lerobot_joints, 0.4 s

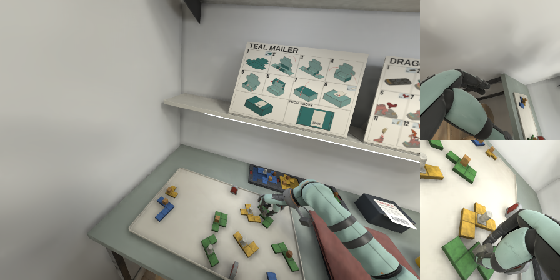R joints -19 51 39 119 105 -87 -2, 337 -475 30, 0 0 -100, 92 40 0, 4, tips 13 28 105, 13 52 105, 5 37 62. L joints -58 9 37 137 154 -80 46, 163 295 115, 35 -92 15, -85 -24 47, 81, tips 13 10 103, 18 -89 104, 3 -90 105. Torso joints 166. Base. Head -33 18. Camera 192 -51 526, 71 -51 -49, -52 -84 12
{"right_j1.pos": -18.9, "right_j2.pos": 50.6, "right_j3.pos": 39.3, "right_j4.pos": 118.7, "right_j5.pos": 105.0, "right_j6.pos": -86.7, "right_j7.pos": -2.1, "right_grip.pos": 5, "right_thumb_x.pos": 13.0, "right_thumb_y.pos": 27.9, "right_thumb_z.pos": 104.6, "right_index_x.pos": 13.0, "right_index_y.pos": 51.7, "right_index_z.pos": 105.2, "right_middle_x.pos": 5.5, "right_middle_y.pos": 36.6, "right_middle_z.pos": 62.3, "left_j1.pos": -57.6, "left_j2.pos": 8.7, "left_j3.pos": 36.9, "left_j4.pos": 137.1, "left_j5.pos": 154.2, "left_j6.pos": -80.0, "left_j7.pos": 46.0, "left_grip.pos": 100, "left_thumb_x.pos": 12.7, "left_thumb_y.pos": 10.3, "left_thumb_z.pos": 103.3, "left_index_x.pos": 17.8, "left_index_y.pos": -89.0, "left_index_z.pos": 104.3, "left_middle_x.pos": 3.4, "left_middle_y.pos": -89.5, "left_middle_z.pos": 105.3, "t1.pos": 165.8, "forward.pos": 0.0, "left.pos": 0.0, "turn_left.pos": 0.0, "pan.pos": -32.5, "tilt.pos": 18.2}

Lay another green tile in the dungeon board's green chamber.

{"right_j1.pos": -20.1, "right_j2.pos": 53.6, "right_j3.pos": 41.7, "right_j4.pos": 119.8, "right_j5.pos": 108.0, "right_j6.pos": -87.2, "right_j7.pos": 0.3, "right_grip.pos": 0, "right_thumb_x.pos": 13.0, "right_thumb_y.pos": 34.0, "right_thumb_z.pos": 103.3, "right_index_x.pos": 13.9, "right_index_y.pos": 47.1, "right_index_z.pos": 103.6, "right_middle_x.pos": 5.5, "right_middle_y.pos": 36.7, "right_middle_z.pos": 58.5, "left_j1.pos": -57.6, "left_j2.pos": 8.7, "left_j3.pos": 36.9, "left_j4.pos": 137.1, "left_j5.pos": 154.2, "left_j6.pos": -80.0, "left_j7.pos": 45.9, "left_grip.pos": 100, "left_thumb_x.pos": 12.7, "left_thumb_y.pos": 10.3, "left_thumb_z.pos": 103.3, "left_index_x.pos": 17.8, "left_index_y.pos": -89.0, "left_index_z.pos": 104.3, "left_middle_x.pos": 3.4, "left_middle_y.pos": -89.5, "left_middle_z.pos": 105.3, "t1.pos": 165.8, "forward.pos": 0.0, "left.pos": 0.1, "turn_left.pos": 0.0, "pan.pos": -32.5, "tilt.pos": 18.2}
